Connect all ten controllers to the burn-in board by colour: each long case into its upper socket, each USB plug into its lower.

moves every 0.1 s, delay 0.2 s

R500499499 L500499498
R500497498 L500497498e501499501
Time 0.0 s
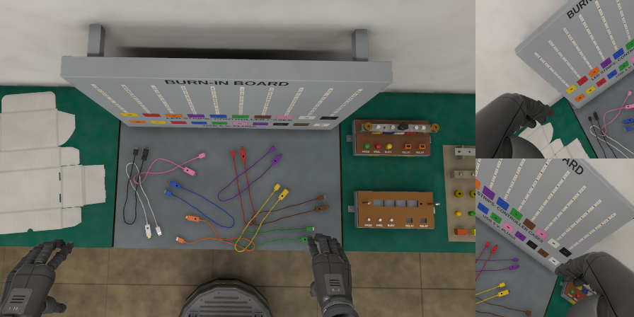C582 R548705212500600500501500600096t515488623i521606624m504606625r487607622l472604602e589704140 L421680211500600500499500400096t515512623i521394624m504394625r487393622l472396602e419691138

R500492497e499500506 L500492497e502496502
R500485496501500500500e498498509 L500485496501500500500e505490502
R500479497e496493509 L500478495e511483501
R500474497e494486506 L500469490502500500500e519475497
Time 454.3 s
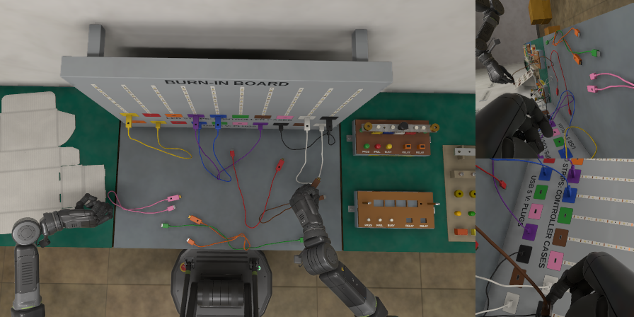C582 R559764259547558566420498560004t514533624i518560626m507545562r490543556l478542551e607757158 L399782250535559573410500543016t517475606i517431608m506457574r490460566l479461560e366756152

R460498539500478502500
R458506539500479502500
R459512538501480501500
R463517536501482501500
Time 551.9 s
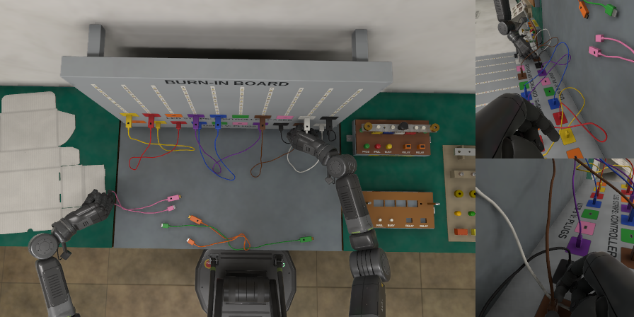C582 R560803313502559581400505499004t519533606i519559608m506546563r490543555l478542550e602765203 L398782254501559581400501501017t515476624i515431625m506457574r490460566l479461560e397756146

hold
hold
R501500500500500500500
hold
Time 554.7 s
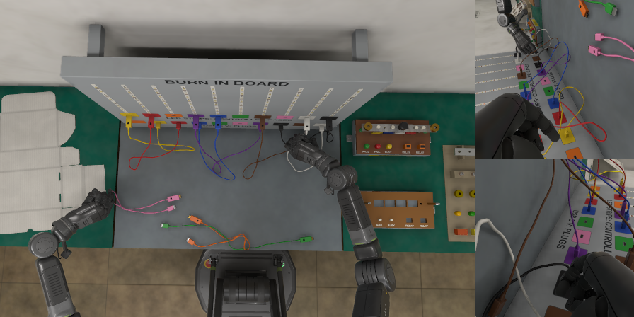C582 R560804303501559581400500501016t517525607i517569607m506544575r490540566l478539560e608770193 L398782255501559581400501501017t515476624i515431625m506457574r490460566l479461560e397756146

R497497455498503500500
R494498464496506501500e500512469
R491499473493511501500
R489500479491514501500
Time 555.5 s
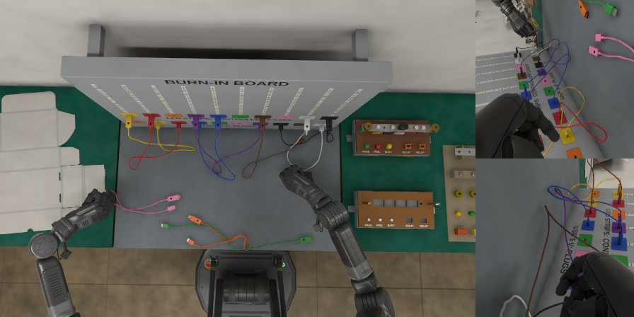C582 R556803275514568572402500519016t517525607i517569607m506544575r490540566l478539560e608779170 L398782255501559581400501501017t515476624i515431625m506457574r490460566l479461560e397756146

R483503500489518504500
R483503502489518505500e469504511
R484503504490518506500e482499517
R485503505491518506500e490496521
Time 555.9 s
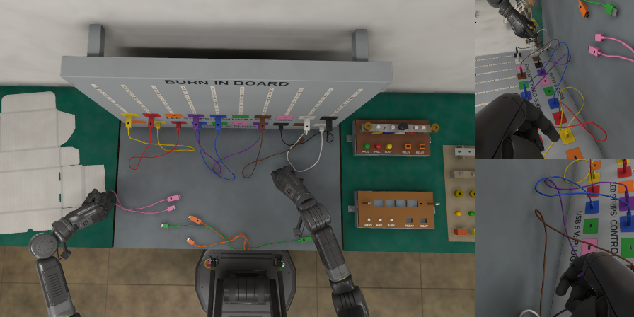C582 R549805273526579556409500542016t517525607i517569607m506544575r490540566l478539560e591785171 L398782255501559581400501501017t515476624i515431625m506457574r490460566l479461560e397756146

R485504507491518507500e492495522
R486504509491518507500e492493524
R488504511492518508500e494492525
R489505513493518509500e495491525
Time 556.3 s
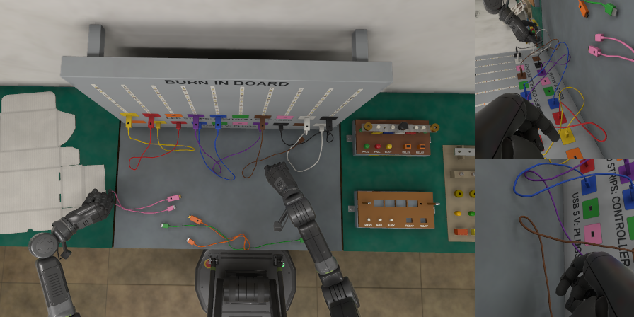C582 R543807274531587538422500563016t517525607i517569607m506544575r490540566l478539560e585784178 L398782255501559581400501501017t515476624i515431625m506457574r490460566l479461560e397756146

R492505516493517509500e497489525
R494506519494517509500e498487526
R497507520494516509500e498488524
R498509521495515509500e497489522 L501499500
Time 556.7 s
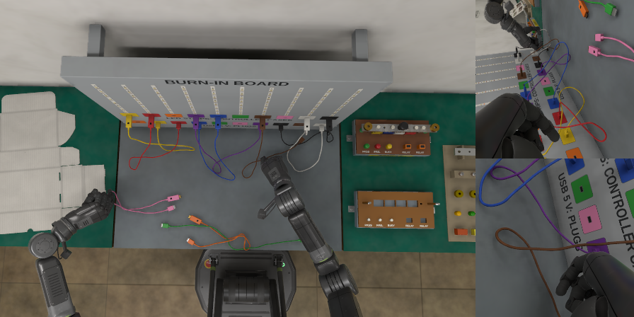C582 R538809278528594521440500580016t517525607i517569607m506544575r490540566l478539560e583780188 L398782255501559581400501501017t515476624i515431625m506457574r490460566l479461560e397756146

R498510520497511507500e498489520
R499512520499508505500e499488518
R500516517e497491513
R501516513
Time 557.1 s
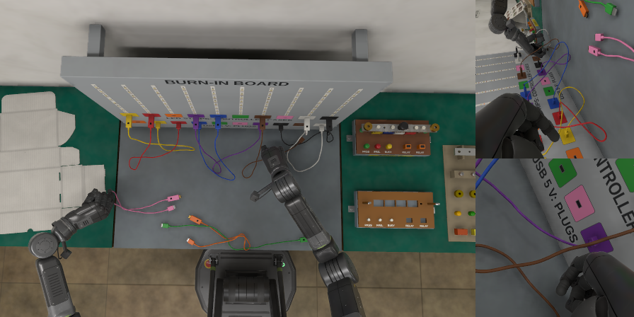C582 R536813286521597509457500590016t517525607i517569607m506544575r490540566l478539560e583776197 L398782255501559581400501501017t515476624i515431625m506457574r490460566l479461560e397756146

R500512506500500500500
R501504502
hold
hold
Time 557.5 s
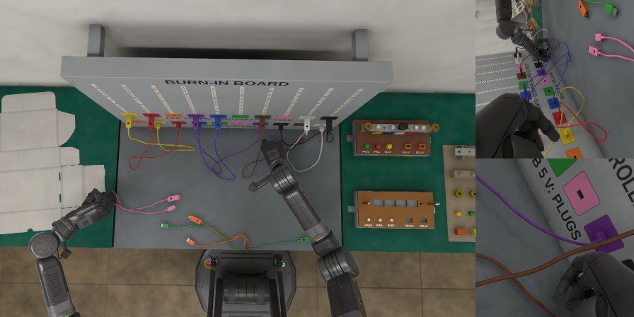C582 R536819291519598508460500592016t517525607i517569607m506544575r490540566l478539560e581773200 L398782255501559581400501501017t515476624i515431625m506457574r490460566l479461560e397756146

hold
R501503498t500503500i500497500
R501507498t500505500i500495500
R501510498
R501510499i500495500
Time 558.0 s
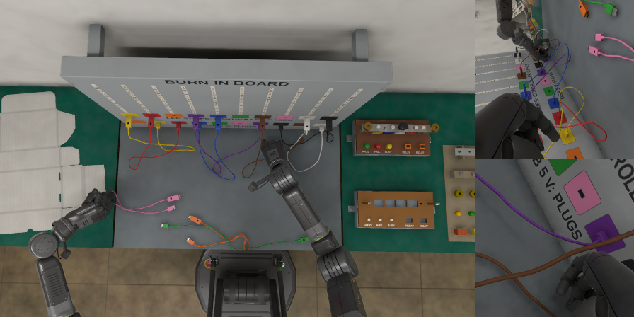C582 R536819291519598508460500592016t517525607i517569607m506544575r490540566l478539560e581773200 L398782255501559581400501501017t515476624i515431625m506457574r490460566l479461560e397756146

R501509499t500502500
R501508500
R501504500t500502500i500499500
Rt500502498i500496499m500500499r500500499l501500499
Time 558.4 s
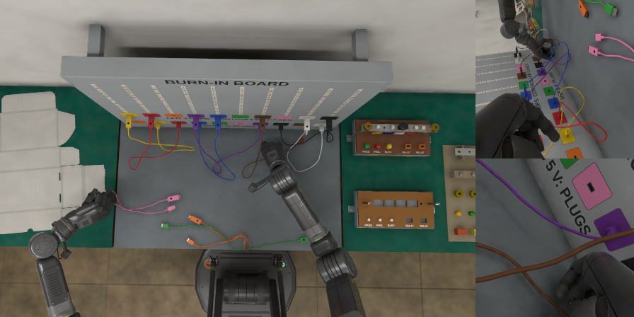C582 R536823291519598508460500592008t517530607i518563608m506544575r490540566l478539560e581774199 L398782255501559581400501501017t515476624i515431625m506457574r490460566l479461560e397756146

Rt501508496i502491496m500500497r500500497l501500497
Rt502513494i503487494
Rt500499502i499504503m500500501r500500501l500500501
Rt499498504i498502505
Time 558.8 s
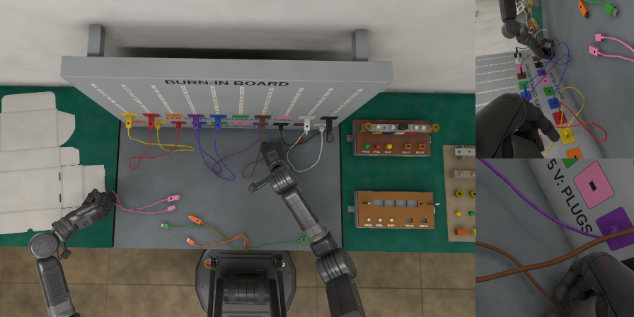C582 R536824291519598509460500592000t518536604i519556604m506543573r490540564l479539558e580774199 L398782255501559581400501501017t515476624i515431625m506457574r490460566l479461560e397756146

Rt499498504i498500505
Rt500502501
Rt500504500i500497501
Rt500505500
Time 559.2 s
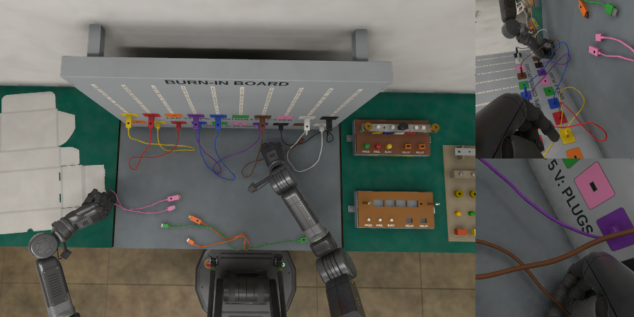C582 R536823291519598509460500592000t518537606i519554607m507543574r490540566l479539559e580774199 L398782255501559581400501501017t515476624i515431625m506457574r490460566l479461560e397756146

Rt500504500i501496500
R503501499t500504500
R503498499t500504500
R502494499t500505499i500495498
